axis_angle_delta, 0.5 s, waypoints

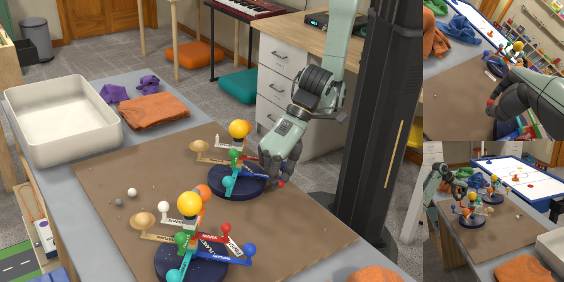R 383 419 868, 0 0 -100, 85 52 0, 6, tips 19 38 148, 21 74 150, 8 54 76, -13 51 67. Base. Camera 691 1274 1543, -13 -84 -53, -99 16 0

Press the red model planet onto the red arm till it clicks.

position: 0.8 -7.7 5.5; rotation: -0.01 0.01 1.00 32.8; gripper: 0.0; thumb: 0.1 0.9 -0.2; index: 0.1 -0.8 -0.3; middle: 0.0 -0.1 0.1; ring: 0.0 -0.1 0.0
base: 0.0 0.0 0.0
